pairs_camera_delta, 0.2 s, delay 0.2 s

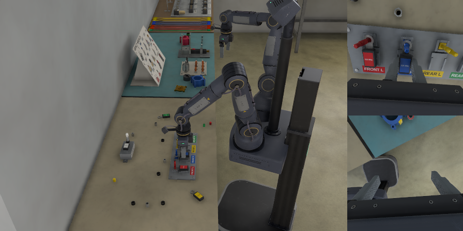R 318 -394 2200, 3 82 57, 43 -52 74, 110. L 49 183 1728, 3 82 57, 8 -57 82, 25. Base. Camera 1177, -3 -82 -57

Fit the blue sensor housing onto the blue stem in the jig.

R: position x=+0 y=+0 z=+0 rotation rx=+0.1 ry=+0.0 rz=+0.0 | L: position x=+0 y=+8 z=+6 rotation rx=+0.0 ry=-0.1 rz=+0.1 grip=-5 | base forward=+0 left=+0 turn_left=+0.0
